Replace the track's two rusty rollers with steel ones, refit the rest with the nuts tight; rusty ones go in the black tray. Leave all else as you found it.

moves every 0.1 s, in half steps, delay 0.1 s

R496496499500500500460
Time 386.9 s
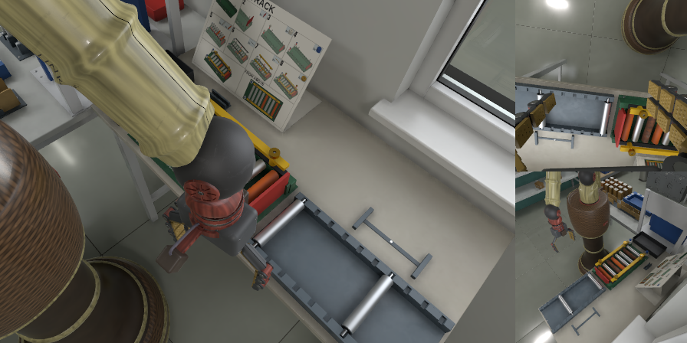C557 R492646304501600500418501557132e422500320

R496496512500524500460
R494492531500558500460
R494492550500588500500
R493494558500600500460
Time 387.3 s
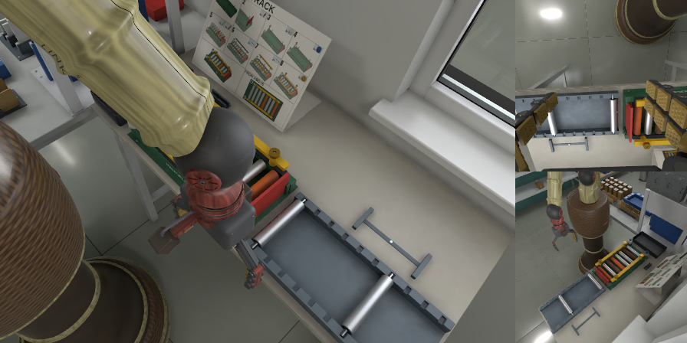C557 R491645310500600500444501583120e421499323

R492496560500606500460
R493496558500606500460
R491496557500606500460
R491496557500606500460
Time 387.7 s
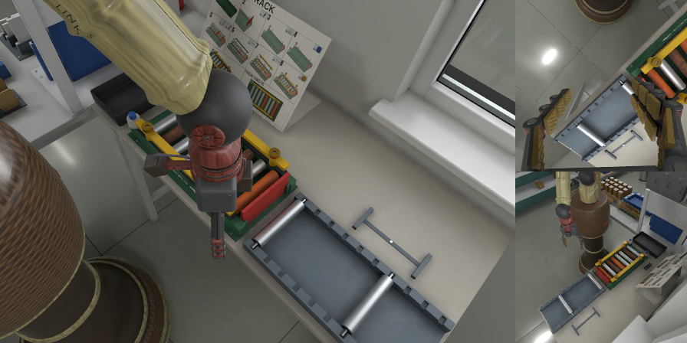C557 R491645320500600499507501600089e420499327

R493496558500608500460
R493496558502608500467
R492498560502608498500
R490496559500608498500
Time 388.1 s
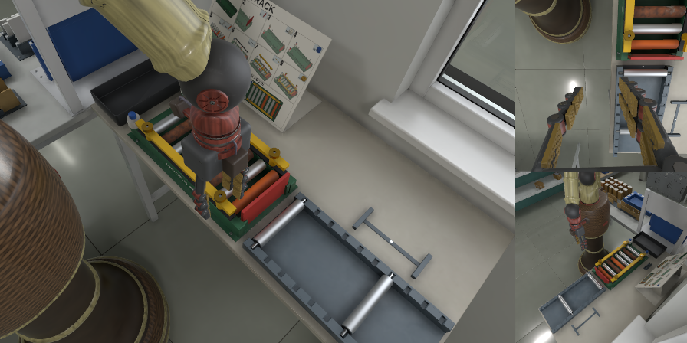C557 R490645333500600499575501566052e420498332

R490496559500608500500
R493496558500608500500
R493498558500608500500
R493496558500606498500
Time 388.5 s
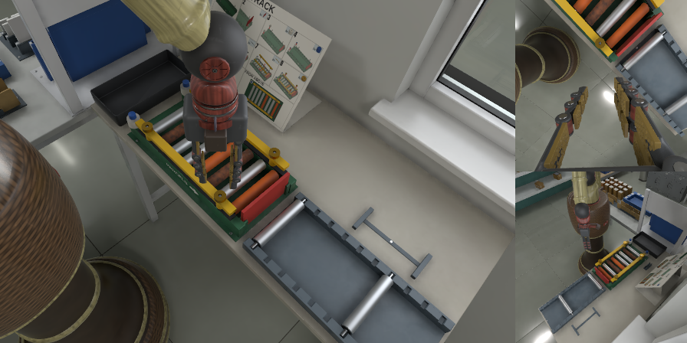C557 R489645345500600499600500495042e419498338

R493496558500606498500
R493498558500608498500
R494506550502592498500
R494518533502564498500
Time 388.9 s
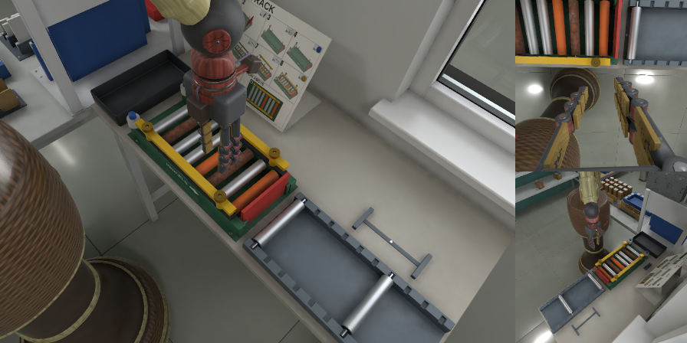C557 R488645358500600499569499428042e419498343

R494520515502536500500
R495510505
R498500502500504500500
hold
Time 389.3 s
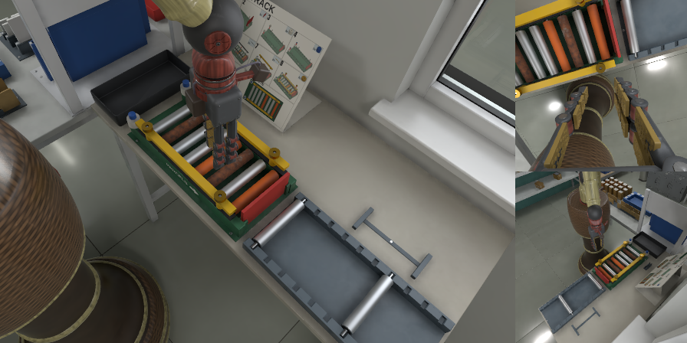C557 R488649361500600500551500414042e421500345

hold
hold
hold
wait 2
R494494497
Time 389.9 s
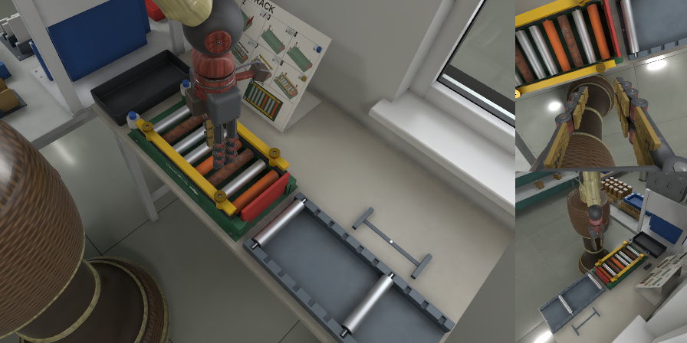C557 R488649361500600500551500414042e421500346

R494492497
hold
hold
hold
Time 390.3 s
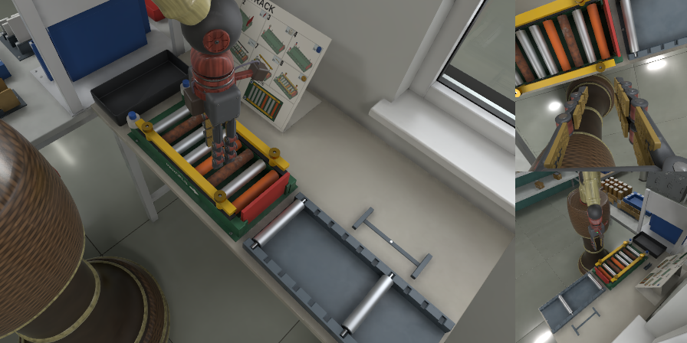C557 R487648361500600500551500414042e420500345

R498498500
R496504499e504508502
R496516499e504520502
R496530499e504534502
R498540500e506544503
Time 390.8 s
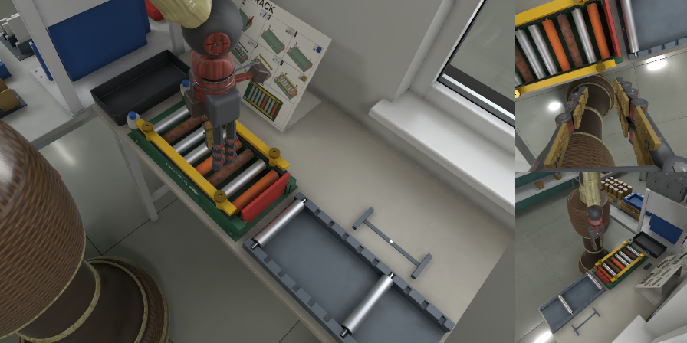C557 R487650361500600500551500414042e421502345

R498550500e510550503
R496546499e508548503
R496540499e504544502
R496536499e504542502
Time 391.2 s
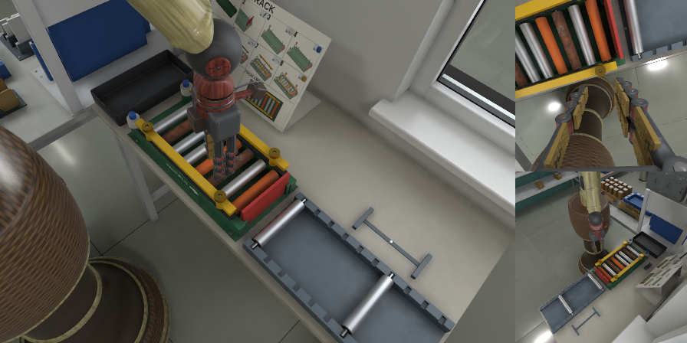C557 R487661361500600500551500414042e422513346

R496536499e504542502
R498534500e502542502
R498538500e504544502
R496538499e504542502
